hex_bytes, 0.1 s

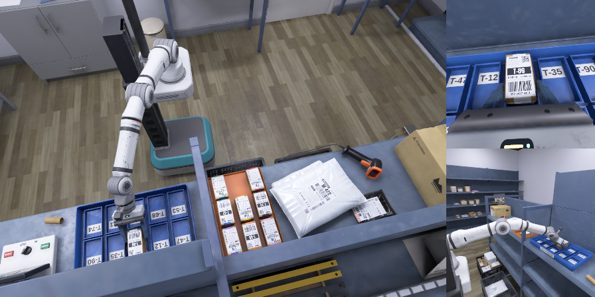R -358 1069 184, 16 70 -70, -98 0 -22, 68. Base. Camera 1112, -1 88 48, 100 1 0

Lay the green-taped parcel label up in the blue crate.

8188047C1800800800621800800800
